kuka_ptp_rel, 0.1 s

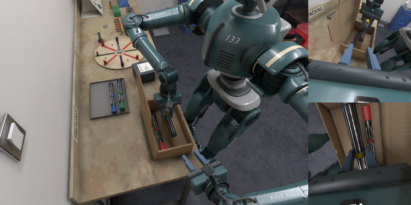R joints 86 16 -105 115 -107 69 22, 338 27 121, 8 16 -98, 98 -18 5, 28. L joints 87 82 -111 99 -19 67 -107, 375 274 213, -2 -93 -38, -100 2 1, 34. Torso joints 447. Base. Camera 594 487 849, -25 -59 -77, -91 41 -2

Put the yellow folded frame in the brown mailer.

R: PTP_REL {A1 -1.20, A2 -0.08, A3 -0.90, A4 -0.89, A5 -1.40, A6 -0.81, A7 -0.24}
R: GRIP(21.4)
